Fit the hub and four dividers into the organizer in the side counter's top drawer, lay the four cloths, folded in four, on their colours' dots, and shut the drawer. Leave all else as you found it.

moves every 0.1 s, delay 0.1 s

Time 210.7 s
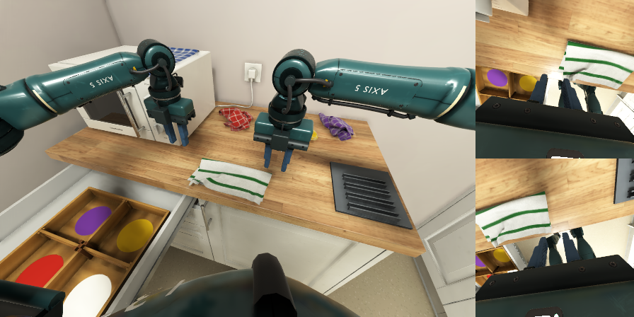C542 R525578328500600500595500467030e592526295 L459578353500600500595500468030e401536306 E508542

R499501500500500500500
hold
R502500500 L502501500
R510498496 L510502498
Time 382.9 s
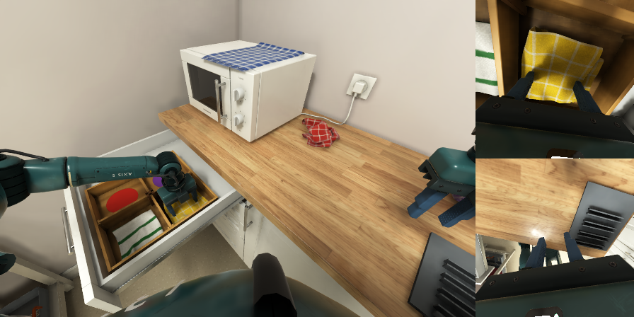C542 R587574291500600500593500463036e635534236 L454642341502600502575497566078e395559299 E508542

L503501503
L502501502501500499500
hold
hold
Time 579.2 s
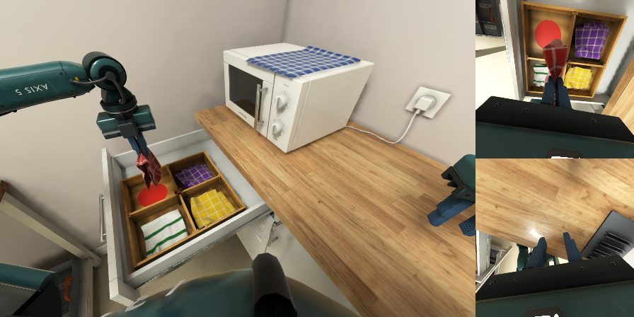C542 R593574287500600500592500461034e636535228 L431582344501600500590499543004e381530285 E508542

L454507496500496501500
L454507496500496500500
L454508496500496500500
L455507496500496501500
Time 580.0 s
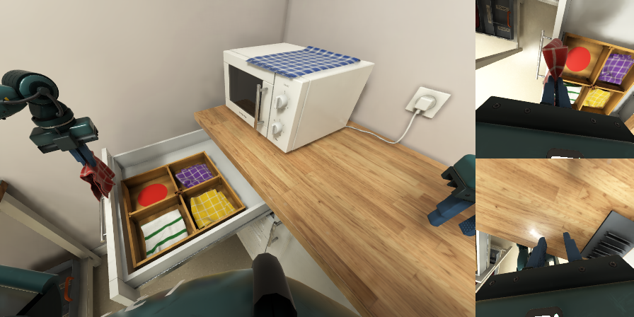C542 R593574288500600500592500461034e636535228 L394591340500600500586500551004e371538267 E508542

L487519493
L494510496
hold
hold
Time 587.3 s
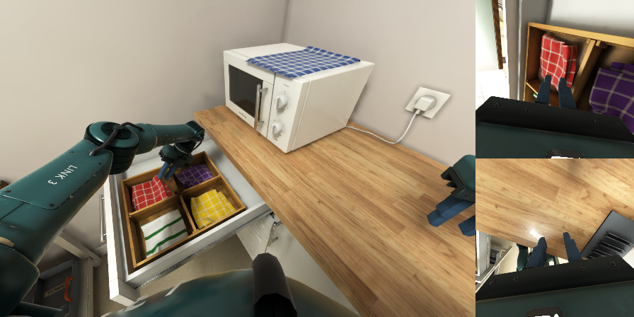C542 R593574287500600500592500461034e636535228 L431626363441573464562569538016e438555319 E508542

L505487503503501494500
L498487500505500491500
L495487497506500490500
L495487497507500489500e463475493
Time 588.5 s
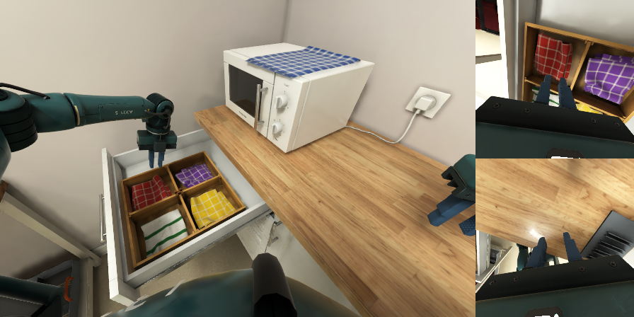C542 R593574288500600500592500461034e636535228 L429609362473595484581531549016e405535309 E508542

L500500500
hold
hold
hold
L497507502501500497500
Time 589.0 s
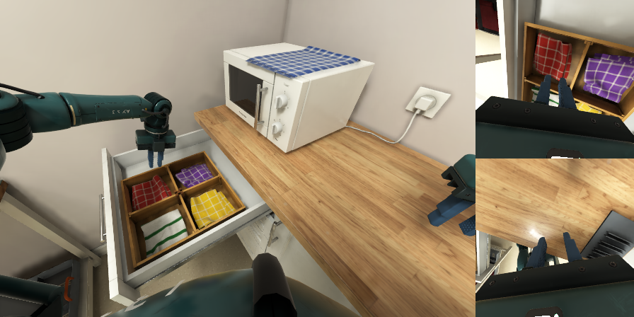C542 R593574287500600500592500461034e636535228 L429609362474595484582531549016e405535309 E508542

L494514504503500494500
L490520506505500492500
L489523508507500490497
L488526508507500488500
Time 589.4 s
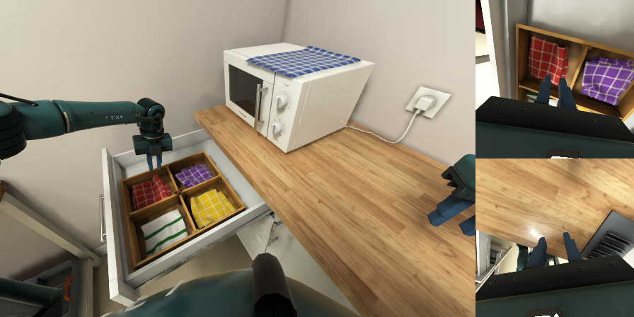C542 R593574287500600500592500461034e636535228 L426617364484598491584518551013e401539306 E508542

L489527508507500488500
L491527508506500490500
L493528507505500493500
L496528506503500496500
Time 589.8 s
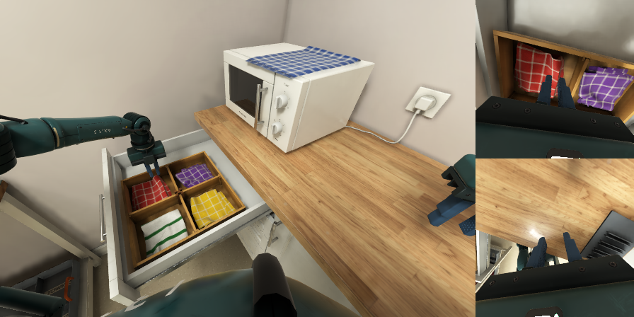C542 R593574287500600500592500461034e636535228 L422627367498600498586503552013e397544303 E508542

L498529504
L500523503
L500516502
L500507501500500500497
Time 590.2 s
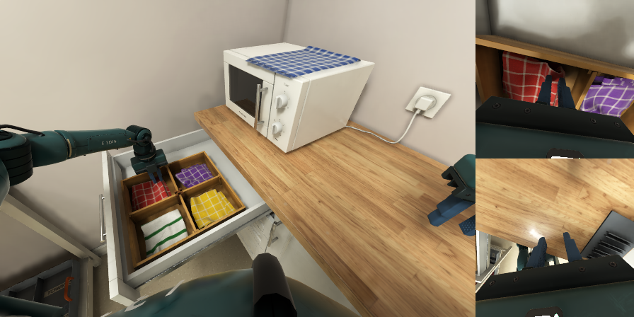C542 R593574287500600500592500461034e636535228 L421638369500600500586500552013e399550304 E508542

L500503500500500500496
hold
L500500500500500500503
hold
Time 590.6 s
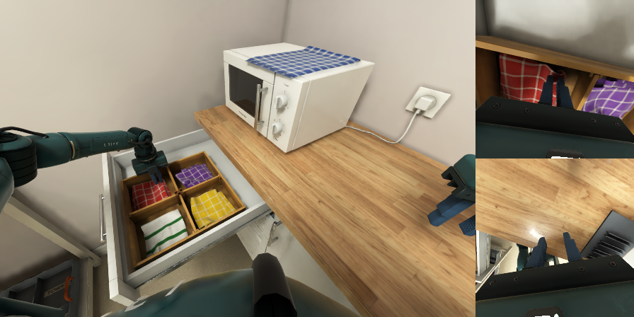C542 R593574287500600500592500461034e636535228 L421639369500600500586500552008e400551305 E508542

hold
hold
L500503500
L500509500
L500511500
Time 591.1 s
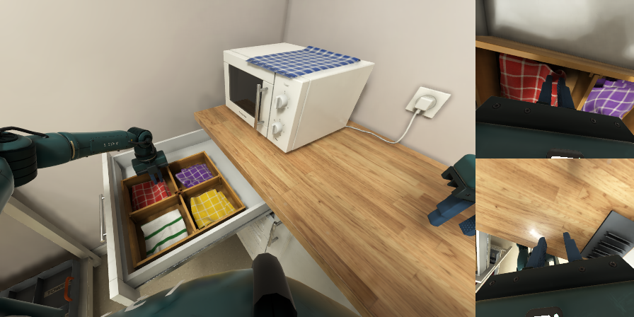C542 R593574287500600500592500461034e636535228 L421639369500600500586500552011e400551305 E508542

L500508500
L500502500
hold
L499502500
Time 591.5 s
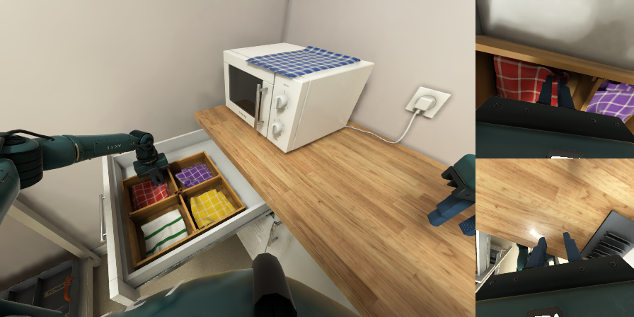C542 R593574288500600500592500461034e636535228 L421642369500600500586500552011e401553305 E508542

L499503500
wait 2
L500495500
L500485500
L499474500
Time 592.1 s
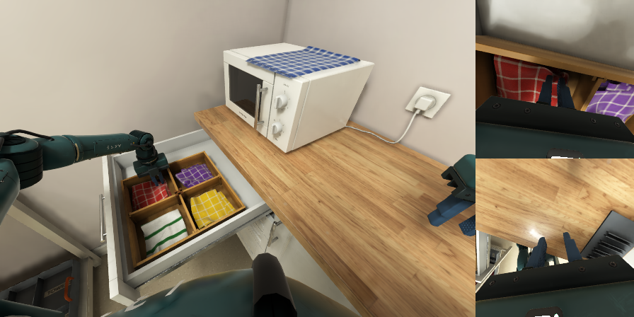C542 R593574288500600500592500461034e636535228 L421641369500600500586500552011e401552305 E508542

L499466499501500501500
L496465494500499501500
L493467489500497500500
L490468486500496500500
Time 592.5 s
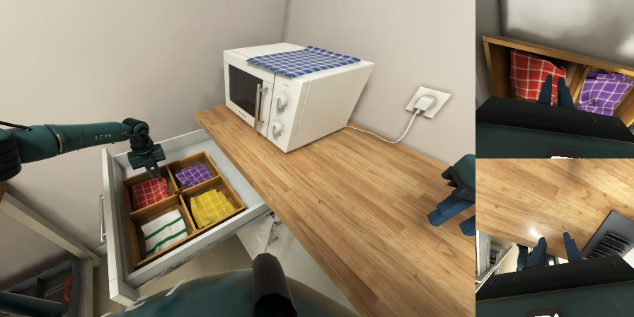C542 R593574287500600500592500461034e636535228 L420627367499600500585501553011e393544301 E508542

L490468484500496500500
L490469484499497500500
L490470485499497500500
L492477488500497500500
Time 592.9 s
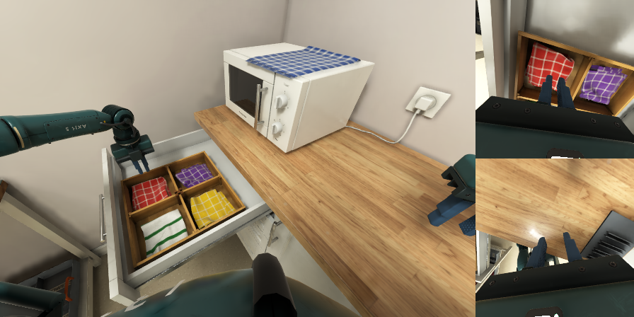C542 R593574288500600500592500461034e636535228 L416613361499600500582500557011e386539293 E508542

L494484492
L497492496e497495496
L499497499e500496500
hold
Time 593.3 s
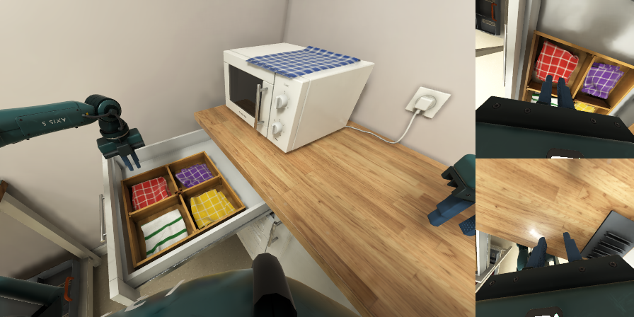C542 R593574288500600500592500461034e636535228 L414608358499600501581500559011e384537290 E508542

hold
hold
hold
L496500496499496499500
L491501492498491498500
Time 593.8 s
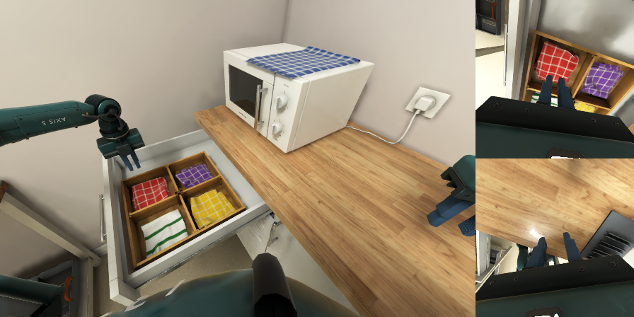C542 R593574287500600500592500461034e636535228 L414608358499600500581500559011e384537290 E508542

L485501487498487496500
L482501484497484495500
L481501482497483495500
L481501483497483496500
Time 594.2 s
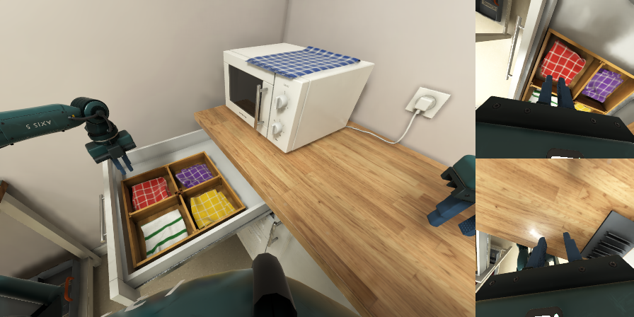C542 R593574287500600500592500461034e636535228 L407608352506600497567498574011e379538283 E508542

L480500483497483496500
L480500483497483495500
L480500482497482495500
L481501483497483496500
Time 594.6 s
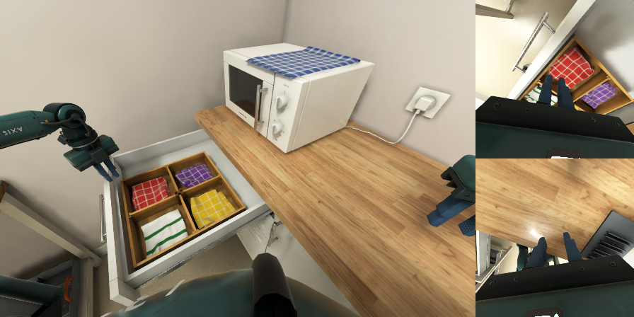C542 R593574287500600500592500461034e636535228 L400608346513599495549498587011e375539276 E508542

L482502483497483495500
L483504484497483494500
L486507484498484492500
L489509485499485491500
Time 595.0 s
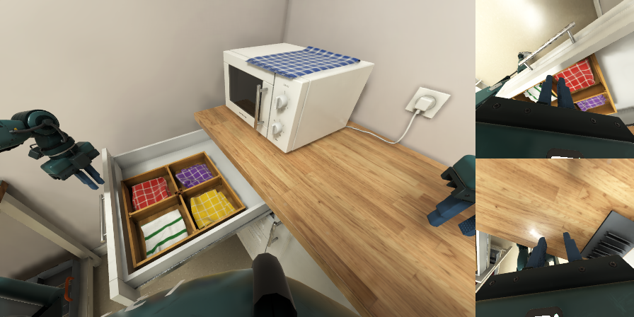C542 R593574287500600500592500461034e636535228 L392609339522597495525499597011e371541268 E508542

L490511485500485491500
L490511485500485490500
L490511485500485490500
L489511486500485490500
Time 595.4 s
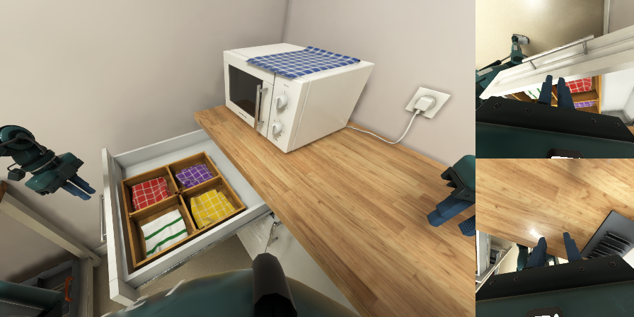C542 R593574287500600500592500461034e636535228 L387613332535594501503498600011e369542259 E508542

L489511486500485490500
L491512487500485490500
L496519492501487489500
L501527497503489489500
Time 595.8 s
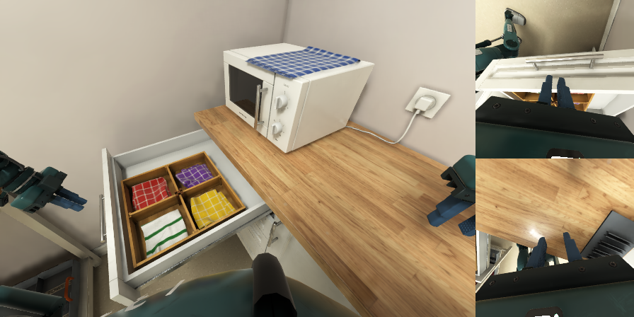C542 R593574288500600500592500461034e636535228 L383619326549586511478500597011e368542252 E508542

L503531501504490489500
L503530501503490489500
L501524501503491492500
L501517501502494495500
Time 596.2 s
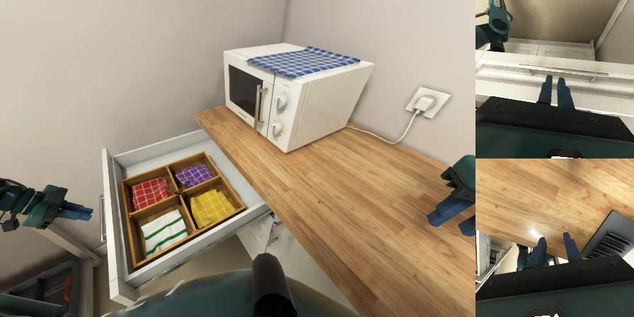C542 R593574287500600500592500461034e636535228 L384632326560577523464501593011e369544257 E508542

L501508501501497497500
L501502501
L500500500
hold
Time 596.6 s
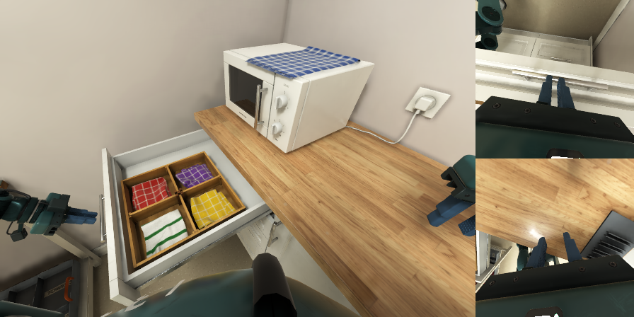C542 R593574287500600500592500461034e636535228 L384635327562574527460500592011e369544258 E508542

hold
L501502500
L502505501
L504506502
L505505503
L506502503
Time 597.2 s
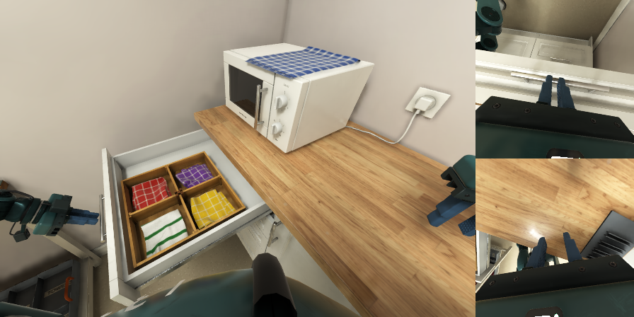C542 R593574287500600500592500461034e636535228 L384637327561574527460500592011e369545260 E508542

L509502505500500499500
L514502508
L518502510
L521502513
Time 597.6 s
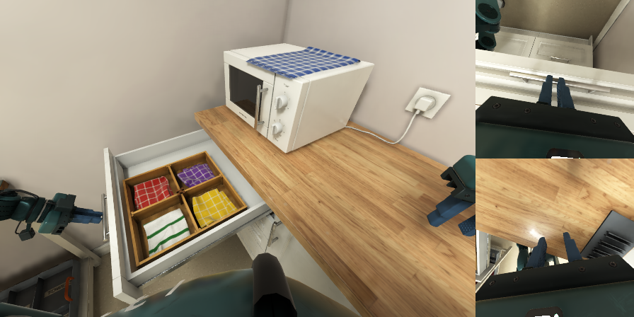C542 R593574288500600500592500461034e636535228 L388637329562574528459500591011e370545261 E508542

L524502515501501499500
L529502517
L532502519
L534502521500500498500
